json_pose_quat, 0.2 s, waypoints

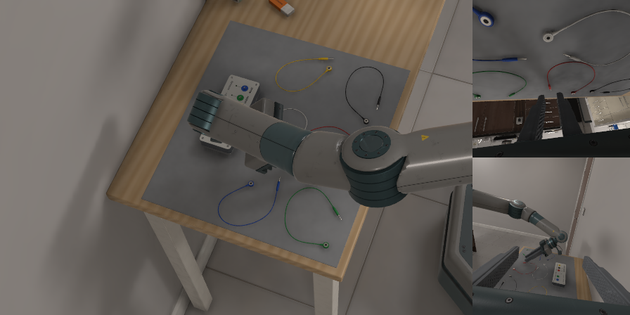R 700 -151 335, 4 97 -23, 100 -4 0, 128. L 589 231 41, -76 -11 -64, 14 -99 0, 24. Camera 459 905 1409, 19 -42 -89, -97 -23 -10
{"right": {"position": [0.700, -0.151, 0.335], "rotation": [0.429, -0.565, -0.545, -0.446], "gripper": 0.128}, "left": {"position": [0.589, 0.231, 0.041], "rotation": [0.029, 0.904, 0.064, -0.423], "gripper": 0.024}}

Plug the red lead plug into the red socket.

{"left": {"position": [0.587, 0.232, 0.034], "rotation": [0.030, 0.903, 0.066, -0.423], "gripper": 0.022}}
